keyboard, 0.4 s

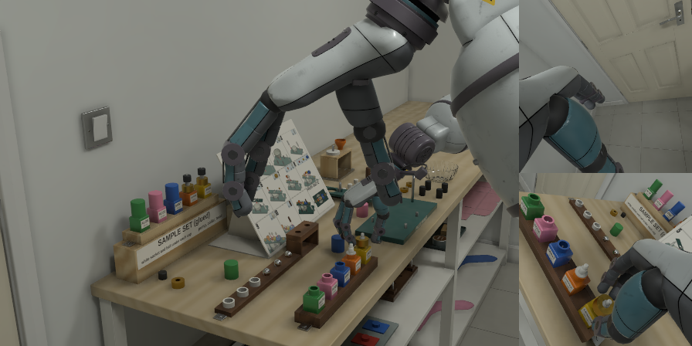R 234 645 1448, 1 100 1, -100 1 -2, 37, tips 21 29 153, 34 87 155, 9 87 154. L 50 215 595, 0 100 0, 100 0 -3, 119, tips 21 14 152, 30 -130 154, 6 -130 154. Base. Camera 733, -1 31 95, 100 3 0

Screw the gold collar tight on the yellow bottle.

R> w1 q25 x1
